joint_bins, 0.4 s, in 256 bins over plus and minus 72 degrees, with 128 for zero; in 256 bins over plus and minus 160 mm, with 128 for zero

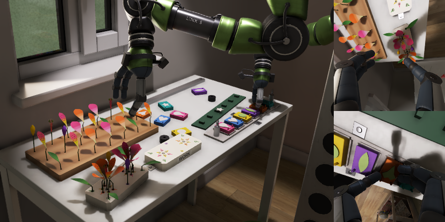R joints 12 -19 87 27 -96 44, 260 -209 28, 1 -2 -100, 51 -86 3, 32, tips 0 -25 129, 12 24 131, -12 24 131. L joints 30 -14 117 -32 -112 -55, 317 421 221, 24 14 -96, -92 35 -18, 64, tips 0 41 146, 12 -40 147, -12 -40 147. Torso joints 789. Base. Camera -318 1021 608, 58 -69 -43, -76 -65 4

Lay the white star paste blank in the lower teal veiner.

137 129 136 132 121 138 65 128 128 128 128 128 128 128 128 128 128 128 128 128 128 128 130 128 128 128 128 128 128 128 128 128 128 128 128 128
